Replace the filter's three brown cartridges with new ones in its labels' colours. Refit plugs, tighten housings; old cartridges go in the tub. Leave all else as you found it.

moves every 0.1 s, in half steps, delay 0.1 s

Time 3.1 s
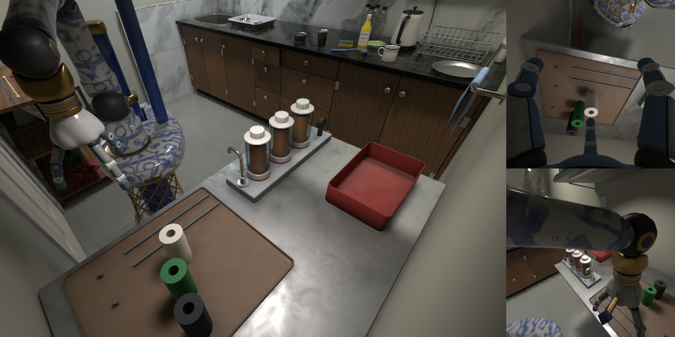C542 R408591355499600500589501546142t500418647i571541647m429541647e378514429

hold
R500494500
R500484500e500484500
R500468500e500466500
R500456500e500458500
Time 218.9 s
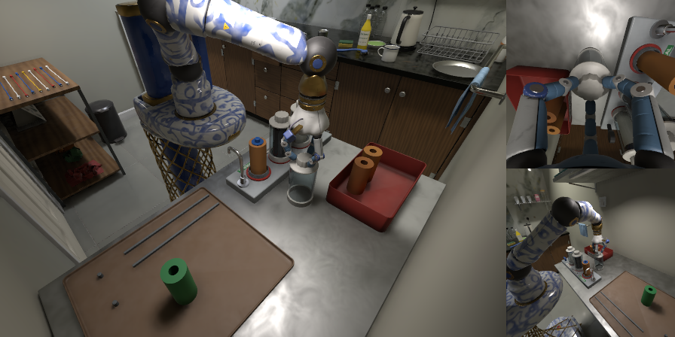C542 R527606381500600500462500593041t500471645i524514646m475514646e451521400

R474438516500524500500
R459444526501530502500i503502500m497502500
R448454534501530502500
R436468542500532500500e446452552
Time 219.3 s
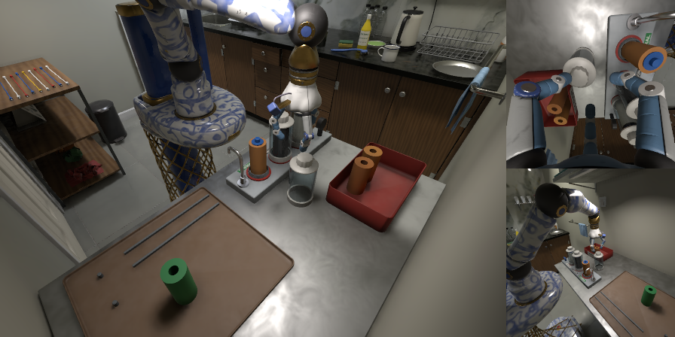C542 R520592385500600500480500598065t500460646i535520646m465520646e445512407

R427480546501534502500
R426494547501534502500
R429506545501532502500
R437522539503530500500
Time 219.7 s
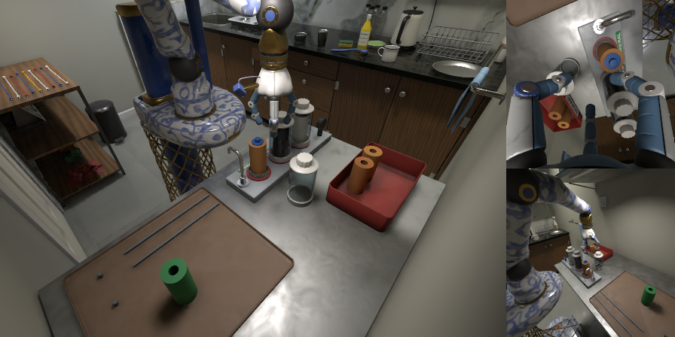C542 R505588395500600499505501600065t500460646i535520646m465520646e434500421

R451534532503526500500
R471538518501522502500
R489534508501516502500
R497522502
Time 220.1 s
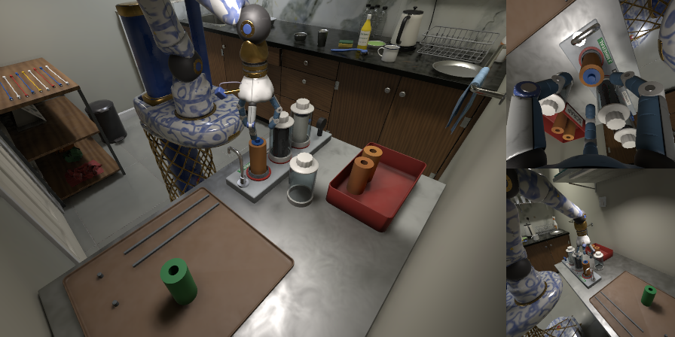C542 R496595400500600500523500597065t500460646i535520646m465520646e430495431

R497506500500502500500
hold
R500500500
hold
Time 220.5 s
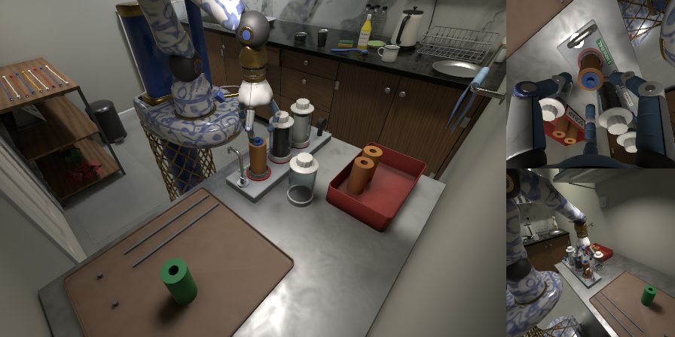C542 R495597401500600500526500596065t500460646i535520646m465520646e430496431

hold
hold
R503518500
R503538500
R503546500
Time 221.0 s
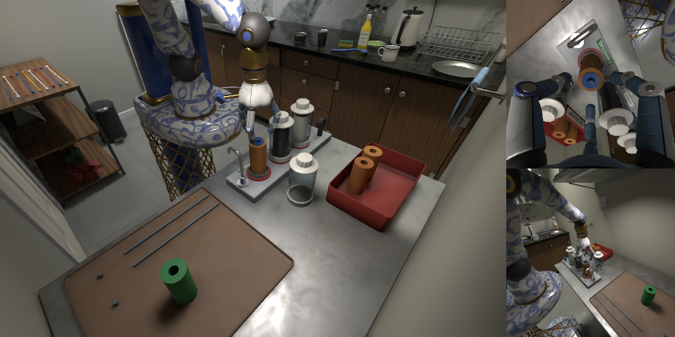C542 R495598401500600500526500596065t500460646i535520646m465520646e431496429

R500546500
R500538500
R500528500
R500514500
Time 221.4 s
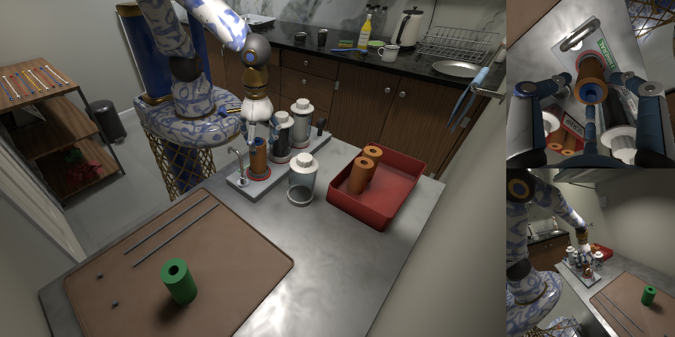C542 R496609401500600500526500597065t500460646i535520646m465520646e433499424

hold
hold
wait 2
Rt500505500i496498500m505498500
Rt500511500i491495500m509495500
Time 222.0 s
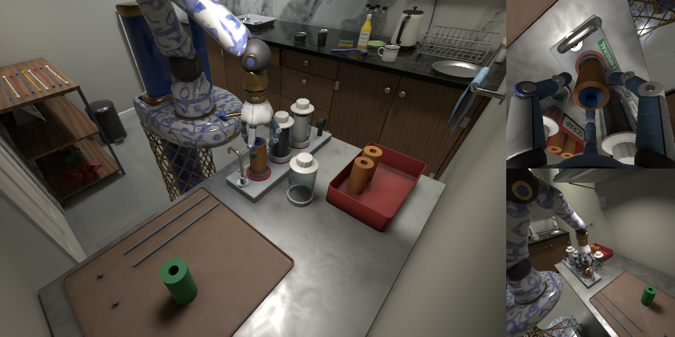C542 R496611401500600500526500597065t500460646i535520646m465520646e434500423

Rt500511500i490494500m510494500
Rt500502500i497498500m503498500
Rt500507497i489494496m511494496
Rt500515494i480488491m520489491
Rt500521492i474485487m526485487
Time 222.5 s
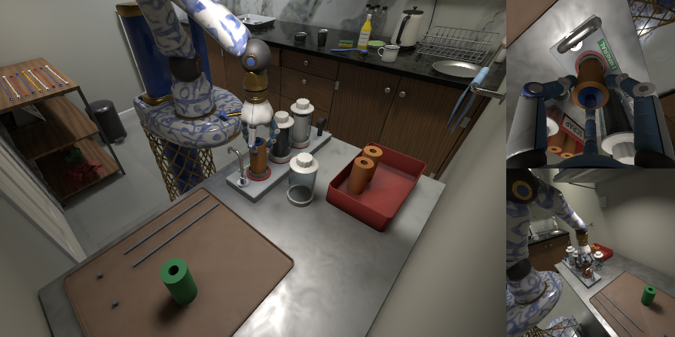C542 R496611401500600500526500597048t500469646i528516646m473516646e434500423

hold
R500488500i476486488m524486488
R500470500
R500454500500504500500
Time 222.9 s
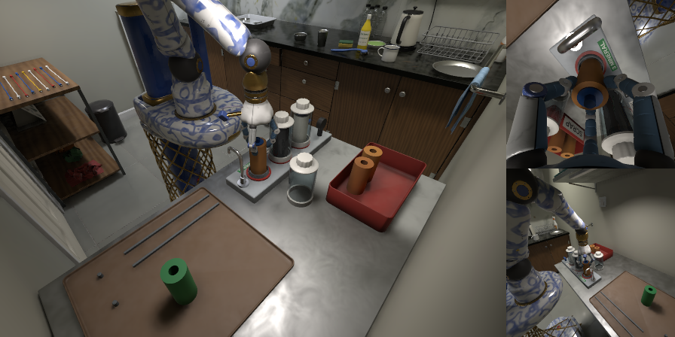C542 R496610401500600500526500597044t500470645i526515645m475515645e434499423

R501440502500508500500
R507432500500508500500e490484531
R518428495500510500500e496488522
R530428487502512499500
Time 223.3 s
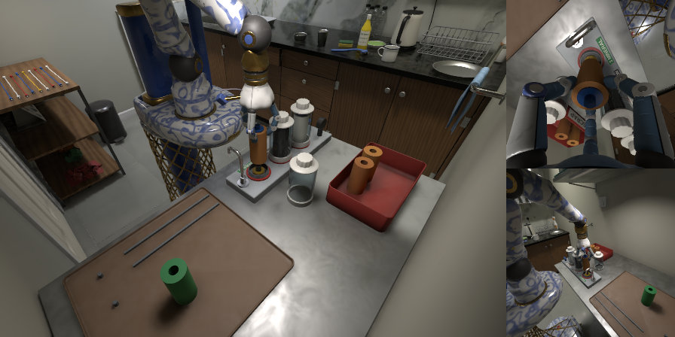C542 R496598401500600500531500595044t500470645i526515645m475515645e431496430

R546432482502512499500
R557442477500512500500
R568454472500512500500
R579462470500514500500
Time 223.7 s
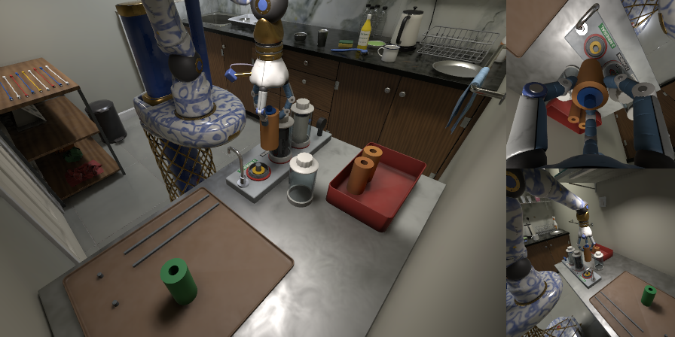C542 R506583397500600500539500592043t500470645i526515645m475515645e435496430

R588470465500516500500
R594478464500514500500
R597484461499514498500
R597492461499516498500
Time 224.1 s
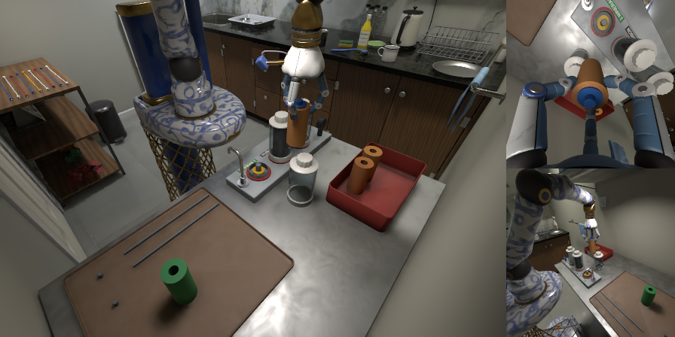C542 R525576389499600501549500587043t500470645i526515645m475515645e449503418

R593502462499514498500
R585514465498514497500m523485488
R574526470498512497500
R562536474499512498500
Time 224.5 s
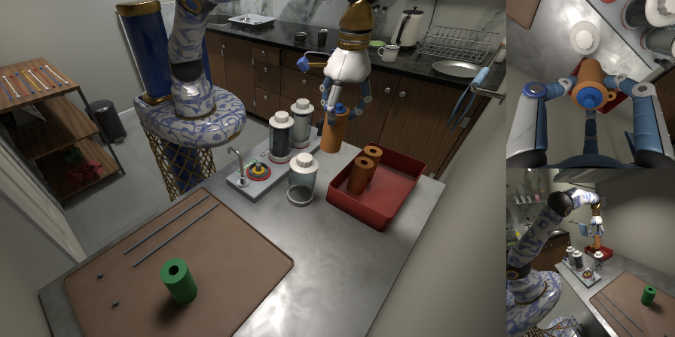C542 R543577382499600501558500582043t500470645i526515645m475515645e470516411

R553548478499512498500
R542560480498512497500
R530572487499512498500
R518572490499510498500e511536485
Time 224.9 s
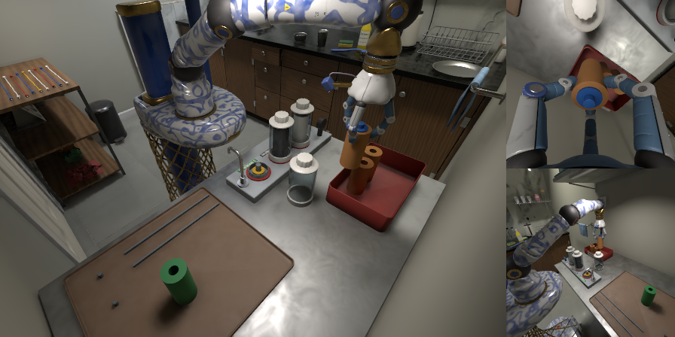C542 R557588377499600501566500575043t500470645i526515645m475515645e483529410

R510558493499508498500
R502538496499506498500
R500516500
hold
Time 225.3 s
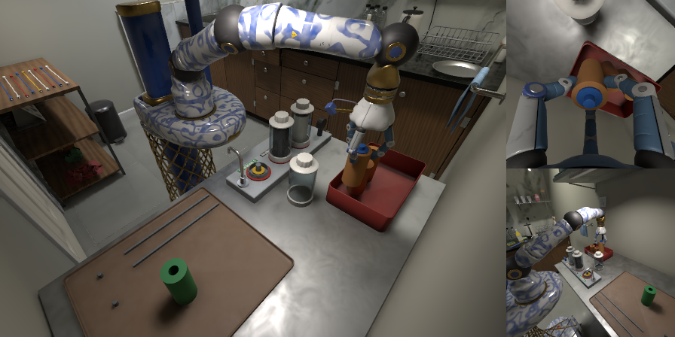C542 R560602375500600500571500571043t500470645i526515645m475515645e485535408

hold
hold
hold
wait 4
R498518501
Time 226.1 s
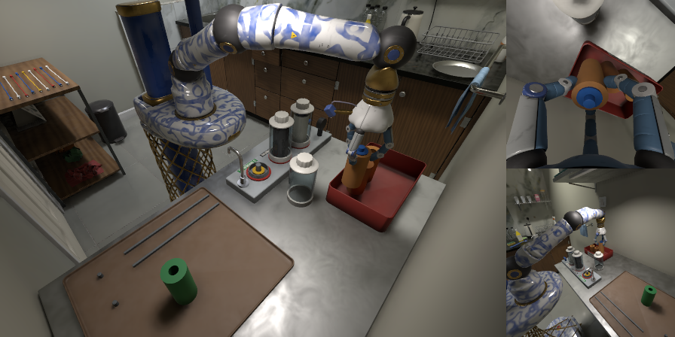C542 R560602376500600500571500571043t500470645i526515645m475515645e485535407

R500542500
R500560500
R500568500
R499556498
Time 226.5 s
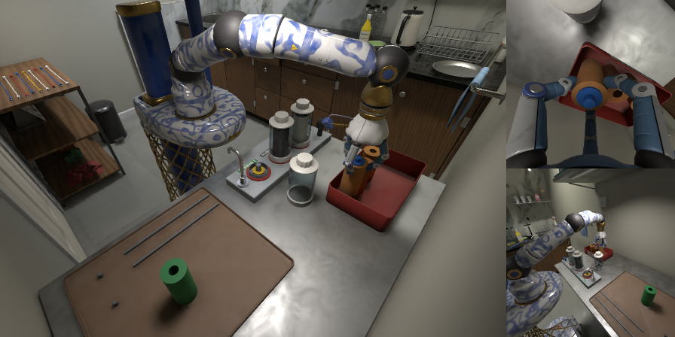C542 R560613376500600500571500571043t500470645i526515645m475515645e485537406

R499540498
R498526501
R500516500
R500508500
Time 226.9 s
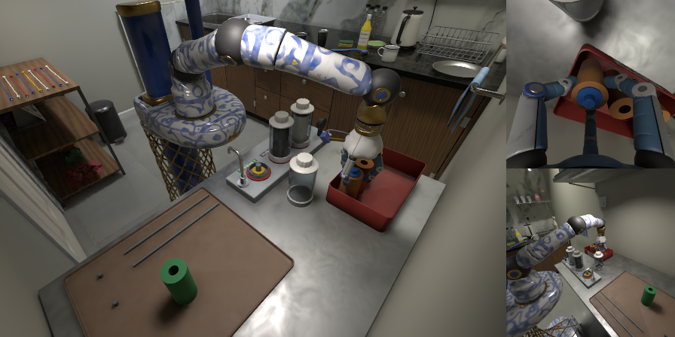C542 R560621376500600500571500571043t500470645i526515645m475515645e485541404

Rm522484488
hold
hold
R499500498500502500500t500510496i488492495m512492495
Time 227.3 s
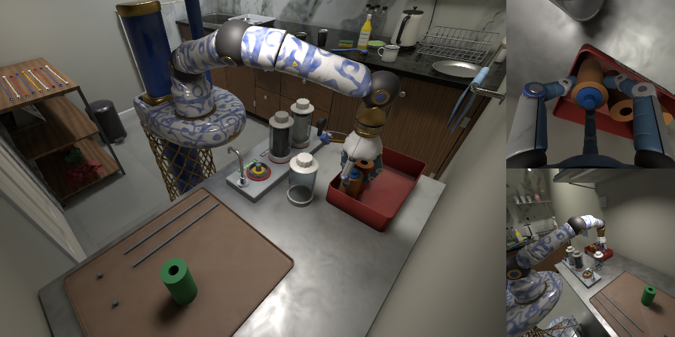C542 R560622376500600500571500571043t500470645i526515645m474514645e486541404

R499500498500504500500t500501500i500499500m501500500
R498500501500506500500t500499500i501500500m500501500
R498496501t500499500i501501500m499501500
R500474500500498500500t500498500i501501500m499500500
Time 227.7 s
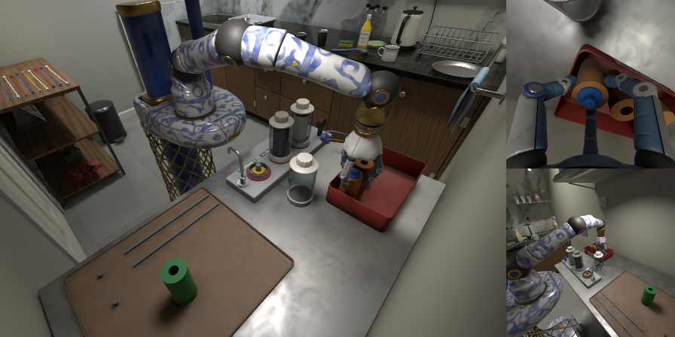C542 R560622376500600500573500568047t500469646i528516646m473516646e486541404

R500448500500494500500t500498500i502501500m498501500
R493434497t500492500i507504500m493504500
R487432495e486476500
R476440487t500494501i505503501
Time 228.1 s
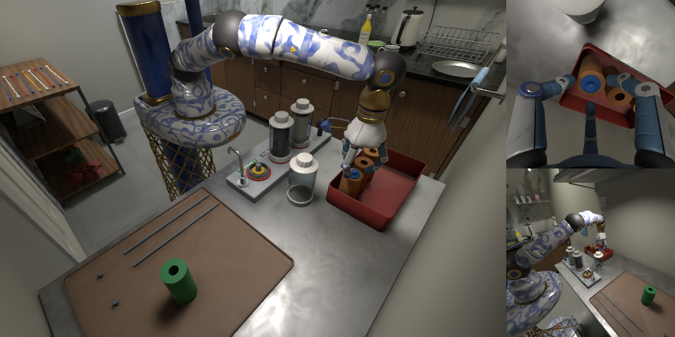C542 R559611375500600500571500570056t500464646i531518646m469518646e484537406

R465448478m497502501
R451454471
R439460465t500499500
R426464454
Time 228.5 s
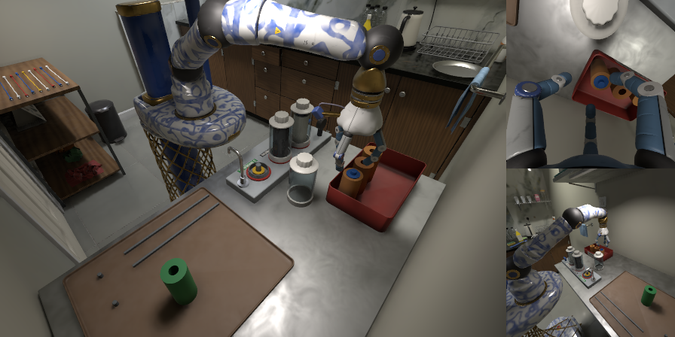C542 R550599370500600500571500570065t500460647i535520647m465520647e478531405

R417468448
R412476447
R409484446
R411488445
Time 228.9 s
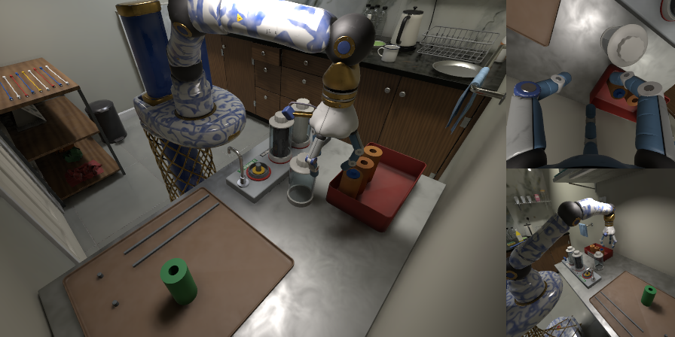C542 R532593358501600500571500570066t500459647i535520647m465521647e464524402

R410490444e442494487
R411492445e445500487
R411496445e450500488
R411498445e454502490
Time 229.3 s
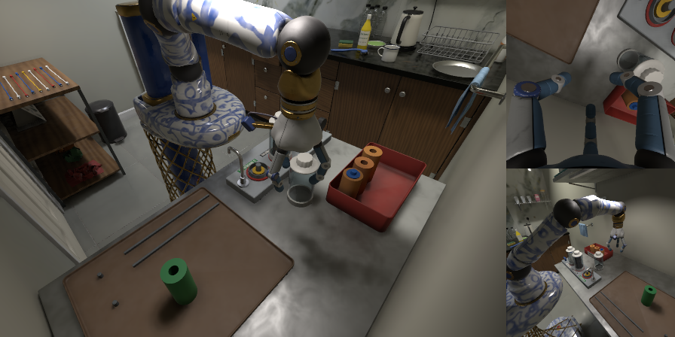C542 R512591346501600500571499570066t500459647i535520647m465521647e451522399

R410500444e456508489
R411502445
R411502445
R408506445
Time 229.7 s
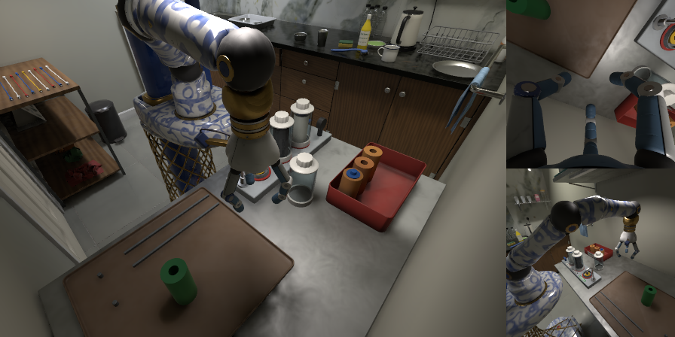C542 R492591333500600500571499570066t500459647i535520647m465521647e441523397

R411508445
R411512445
R412516444
R413522446
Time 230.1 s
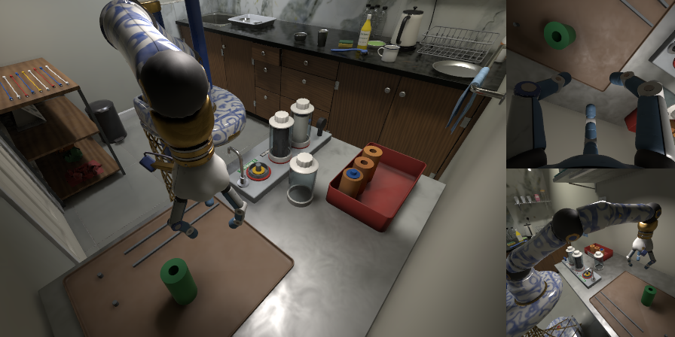C542 R474593323500600501571499570066t500459647i535520647m465521647e435528394

R420528451
R434534461
R449540469
R468540478
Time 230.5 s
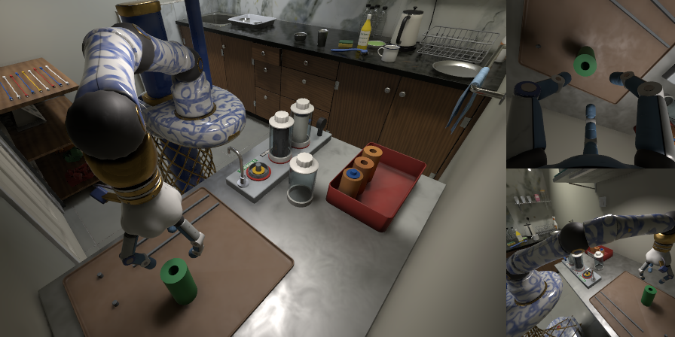C542 R455601311500600501571499570066t500459647i535520647m465521647e432538389

R485536489
R495522496
R499506498
hold
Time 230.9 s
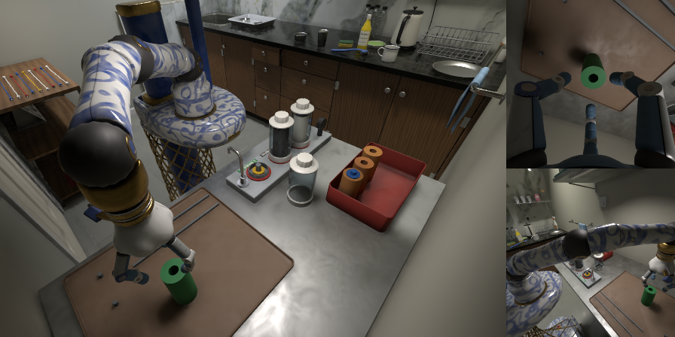C542 R452607309500600501571500570066t500459647i535520647m465521647e431542387

R500500500
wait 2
R505520507
R508540509e481504504
R506550505
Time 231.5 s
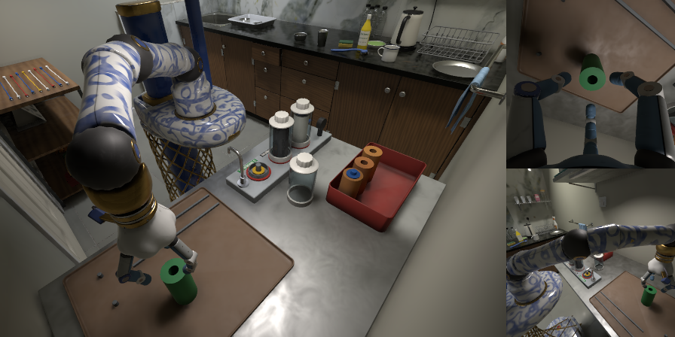C542 R453610310500600500571500570066t500459647i535520647m465521647e430542387

R501552502
R501544502
R500530500
R500516500
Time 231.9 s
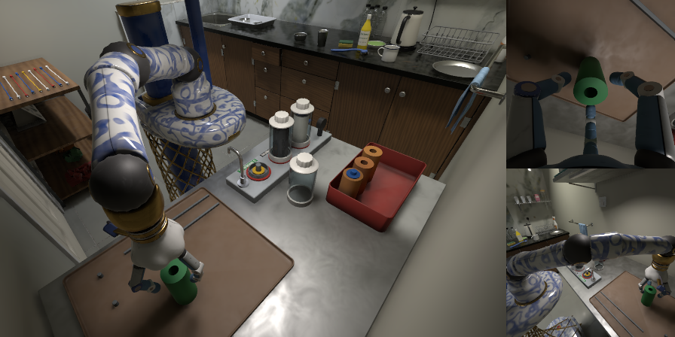C542 R453620310500600501571500570066t500459647i535520647m465521647e427545386

hold
hold
hold
Rt500506500i495497500m505497500
Rt500511500i490494500m510494500
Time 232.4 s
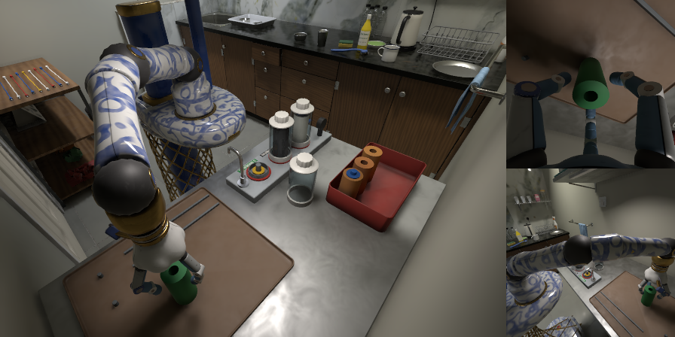C542 R453622310500600500571500570066t500459647i535520647m465521647e427546386

Rt500512500i490494500m511494500
Rt500503499i495497498m505497498
Rt500509497i487492495m513493495
Rt500517493i478487489m521488489
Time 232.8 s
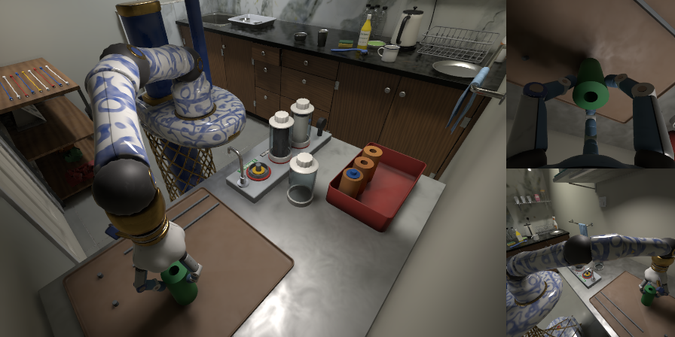C542 R453622310500600500571500570048t500468646i528516647m473516646e427546386

Rt500521491i474485487m525486487
Rt500520492
R500486500m524486488
R500464500499498498500
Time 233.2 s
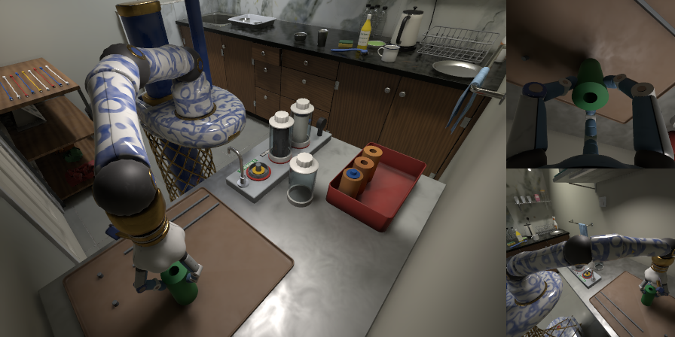C542 R453622310500600501571500570043t500470645i526514646m475515645e427546386

R503446505499496498500
R508436511500494500500
R516438523501492502500
R524446534500490500500
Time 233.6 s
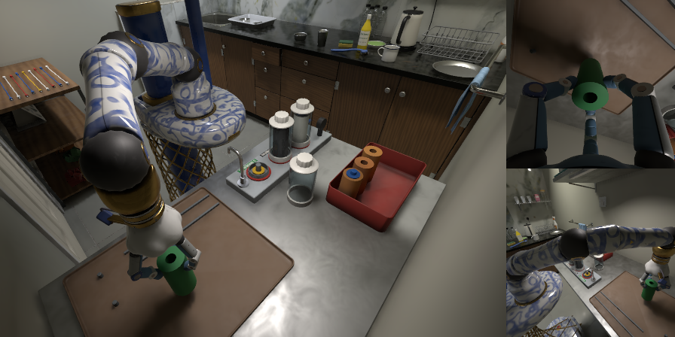C542 R454612311500600500569500572043t500470645i526514646m475515645e427541388

R534456549500490500500
R546462563500490500500e487444531
R557468575500488500500e488444535
R559474581502488499500
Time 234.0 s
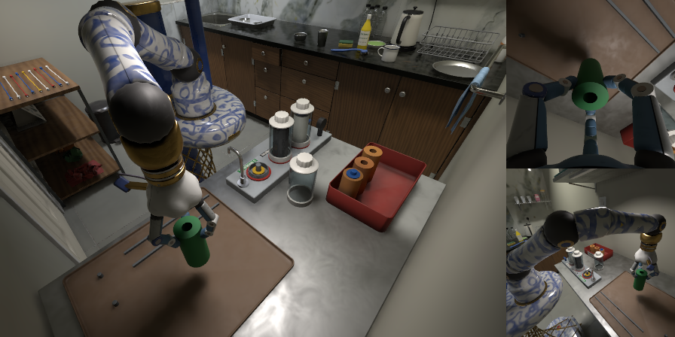C542 R463601324500600499563501578043t500470645i526514646m475515645e425529394

R561482584503488500500
R565486586503486500500
R564490585502486499500
R562492586502486499500
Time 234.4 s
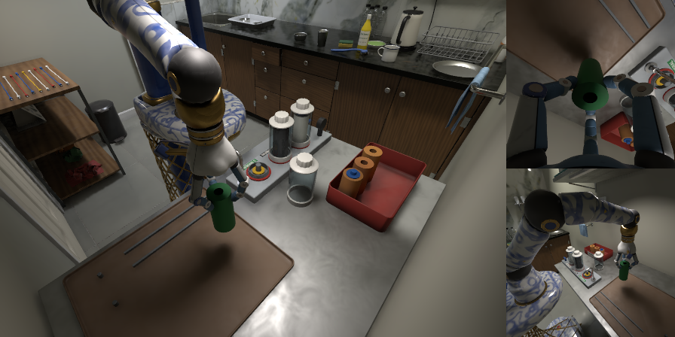C542 R477597342500600500554500584043t500470645i526514646m475515645e426517403

R563494587502486499500e513470525
R561494587502486499500e514474524
R557494589502488499500e517474527
R555494593500488500500e518474529
